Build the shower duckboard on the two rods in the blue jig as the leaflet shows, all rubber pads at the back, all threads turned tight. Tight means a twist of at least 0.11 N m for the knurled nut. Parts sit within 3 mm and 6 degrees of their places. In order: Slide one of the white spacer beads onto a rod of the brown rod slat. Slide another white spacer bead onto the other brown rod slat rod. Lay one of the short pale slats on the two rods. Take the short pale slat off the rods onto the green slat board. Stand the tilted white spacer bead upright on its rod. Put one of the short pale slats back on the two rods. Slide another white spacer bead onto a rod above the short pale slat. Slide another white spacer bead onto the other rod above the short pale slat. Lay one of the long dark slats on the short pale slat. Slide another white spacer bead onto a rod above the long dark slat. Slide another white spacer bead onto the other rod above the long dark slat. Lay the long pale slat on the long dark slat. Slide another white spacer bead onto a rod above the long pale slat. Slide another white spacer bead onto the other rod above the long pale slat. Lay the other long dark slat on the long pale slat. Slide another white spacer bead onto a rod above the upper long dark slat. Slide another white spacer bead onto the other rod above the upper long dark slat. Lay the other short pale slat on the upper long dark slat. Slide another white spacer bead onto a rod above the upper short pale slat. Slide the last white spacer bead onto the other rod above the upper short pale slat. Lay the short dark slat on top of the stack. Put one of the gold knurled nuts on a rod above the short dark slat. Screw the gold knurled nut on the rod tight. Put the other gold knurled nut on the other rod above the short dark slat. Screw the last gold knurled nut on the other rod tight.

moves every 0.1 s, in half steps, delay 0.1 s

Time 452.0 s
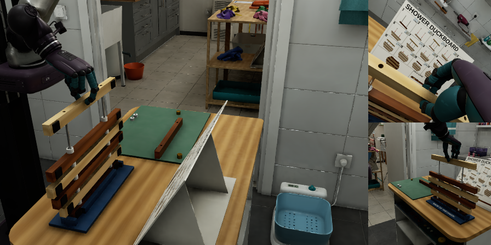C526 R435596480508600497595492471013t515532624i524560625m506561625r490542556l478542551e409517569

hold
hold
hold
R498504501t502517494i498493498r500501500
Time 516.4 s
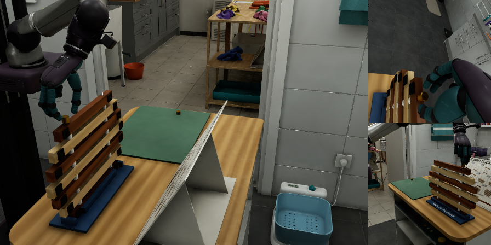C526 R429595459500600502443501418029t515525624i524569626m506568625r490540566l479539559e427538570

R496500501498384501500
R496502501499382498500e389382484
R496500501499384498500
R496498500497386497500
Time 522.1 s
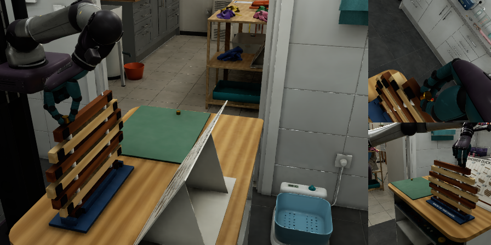C526 R429598458500600500401500485008t515534624i525557626m506557625r490542556l478542551e424555548

hold
hold
hold
R500494504
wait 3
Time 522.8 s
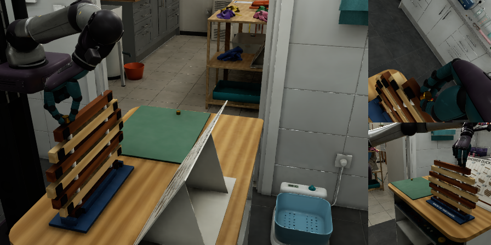C526 R429598458500600500401500485008t515534624i525557626m506557625r490542556l478542551e424555548

hold
R499496503t502507498i498495498m500497499
Rt500501500i500499500m500499500
Rt500498500i500502500m500502500
Rt500496500i500504500m500504500
Rt500490500i500512500m500510500r500499502l500499501
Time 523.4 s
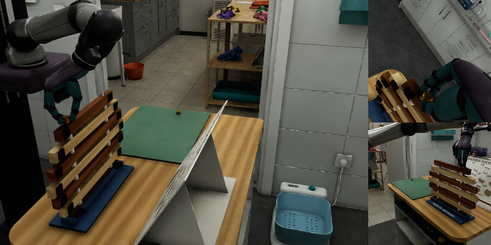C526 R429598458500600500401500485013t515532624i525560627m506560625r490542556l478542551e424555548

Rt500491500i499513499m500511500r500498506l501498505
Rt500496500i499508499m500507500r500499505l500499504
Ri499501499m500502500r500499503l501498504
Ri500498500r500500502l500499504
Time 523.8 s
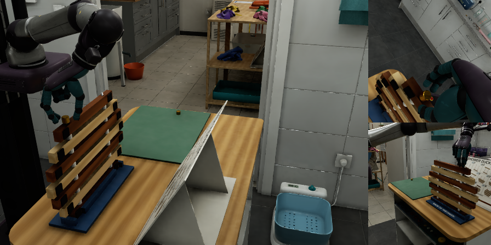C526 R429598458500600500401500485030t515525624i524570626m506569625r490541561l478539555e424555548

Ri500498500r500500502l501499504
R499492503500492500500r500500502l500501503
R497480503500476500500i500499500r500500502l501500502
R497474503500450500500r500500502l500500501e527472562
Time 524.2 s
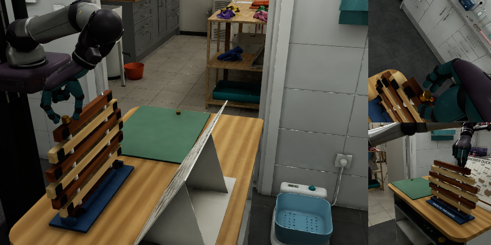C526 R429597458500600500402500479028t515525624i524569626m506569625r490540563l479539559e425554550

R497480503500420500500r500500502
R497490503500398500500r500500502
R496496506498386501500
R495498504498384501500
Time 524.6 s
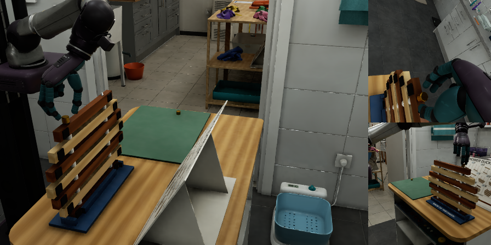C526 R429594459500600501436501423028t515525624i524568626m506569625r490540566l479539560e429543567

R495500504497384499500
R496500501497384499500e421384517
R496502501497384499500
R496500500497384499500
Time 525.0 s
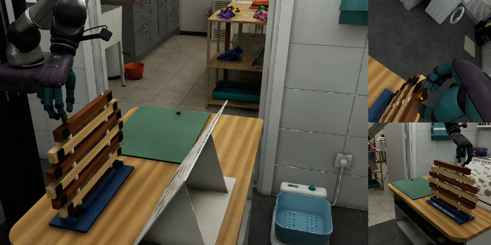C526 R429595459500600502494502400028t515525624i524568626m506569625r490540566l479539560e416522571

R496496500497386499500
R497492499497386499500e360444422
R499490498499386496500e379476417
R499492498499384496500e403502412
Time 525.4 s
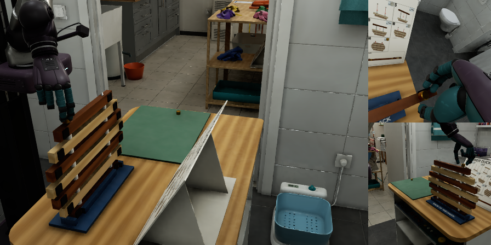C526 R428595459498600501561502421028t515525624i524568626m506569625r490540566l479539560e392511558

R499492498499382496500e427524408
R497494499500382496500e447544404
R497494499500382496500
R497496497502384495500
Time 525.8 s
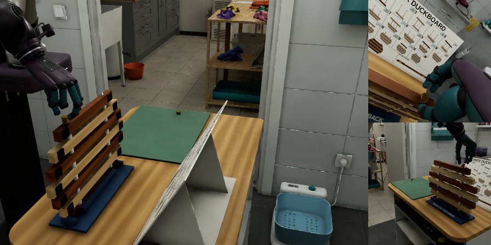C526 R429594458498600500598502482028t515525624i524568626m506569625r490540566l479539560e381517542

R497498499501384497500
R496500500501394497500
R494506502502418499500
R494512502502448499500
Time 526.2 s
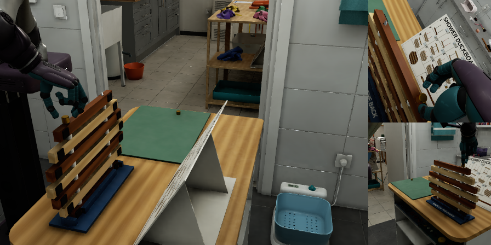C526 R429595458500600499589501546028t515525624i524568626m506569625r490540566l479539560e381535526

R494516502502474499500
R497512503
R497506503
hold
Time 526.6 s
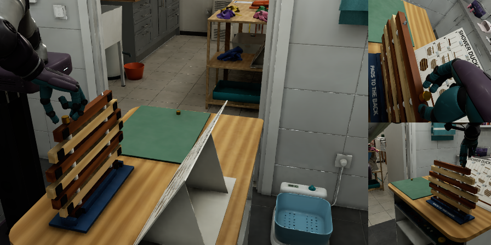C526 R428597458500600500583500556028t515525624i524568626m506569625r490540566l479539560e381540523

R499500503t500504500i500494500m500495500
Rt500505500
Ri500494500m500495500
Rt500504500i500494500m500495500
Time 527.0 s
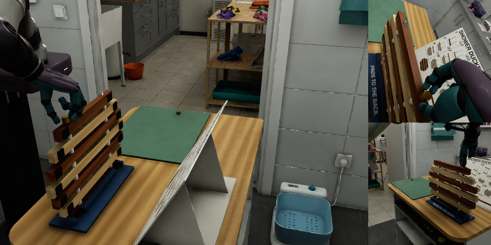C526 R428598458500600500583500556019t515530624i524563626m506564625r490540566l479539560e381540523

Rt500504500i500494500m500495500
Rt500504500m500495500
Rt500504500i499499499m500495500
Rt500503499i499496499m500499499
Rt501508497i499493498m500497498r500500498l500501498
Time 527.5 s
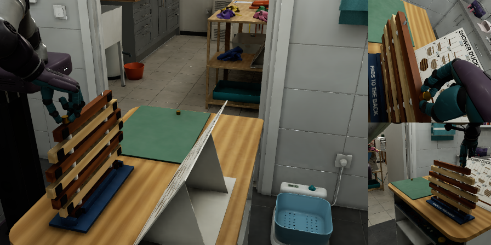C526 R429598458500600500583500556012t515533625i524560626m506559626r490540566l479539560e381540523

Rt501510497i499492498r500500497l501500497
R497498503500502500500t501509497m500496498l501501497
R497498503500512500500t501509497i498492497m500496498r500500497l501501497
R497498503500526500500r500500497
R497498503500548500500l500500498
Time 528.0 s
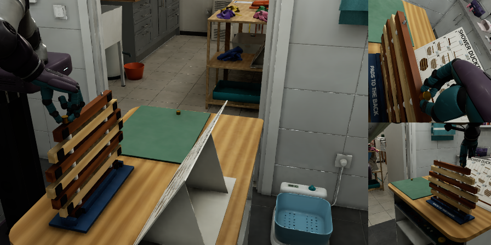C526 R428598458500600500585500552010t515533624i524558626m506558625r491540562l479540556e380537524

R499498503498568501500r499500497l500500498e498420556
R498496505498588501500
R498496505498602501500t503510498r500501497l500501498
R498498505498608501500t503511497m500496498l500501498
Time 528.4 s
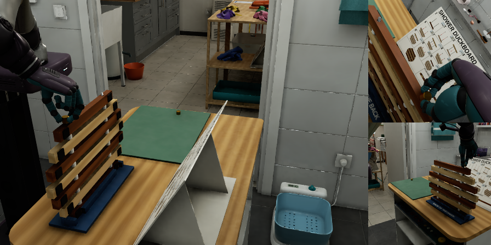C526 R428598458500600501600500501009t514533624i524557625m506558625r490540559l479540553e380522536

R498498505498610501500t504513497i498492498m500495498r500501498
R498498505498610501500t504513496m500494498r499501498l500501498
R498498505498610501500e557464590
R498500505498612501500t504513496i498492497r500501499
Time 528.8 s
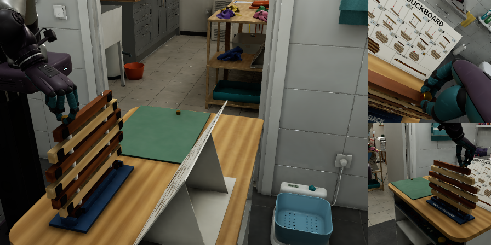C526 R428598458499600501578501437009t514534624i524557626m506558625r490542556l478542551e386511552

R500500506498612501500r500502500
R502500506500610500500
R503500503501610502500e651572580
R505498502499610503500
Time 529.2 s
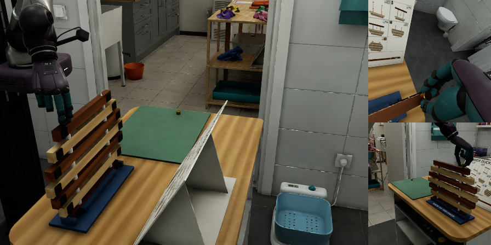C526 R427598458501600502518501402009t514534624i524557626m506558625r490543556l478542551e406516566

R508498504497612503500
R506498504499612503500
R503496503500612504500
R503498503501612504500
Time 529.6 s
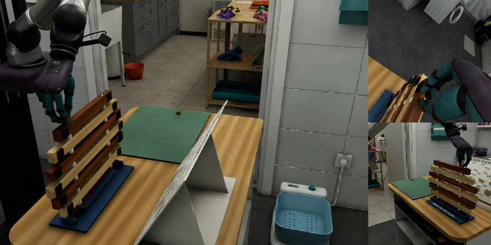C526 R428598458502600500451501413009t514534624i524557626m506558625r490543556l478542551e427537572

R503498503501610504500t505513496
R501498504501602502500
R500498504501592502500
R499498503501572502500
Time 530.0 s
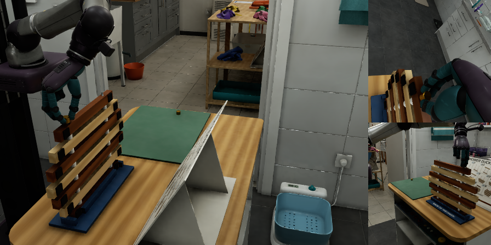C526 R429598458501600499411500454009t515534624i524558626m506558625r490543556l478542551e429551558

R499498503503554501500
R500498504502530499500
hold
hold
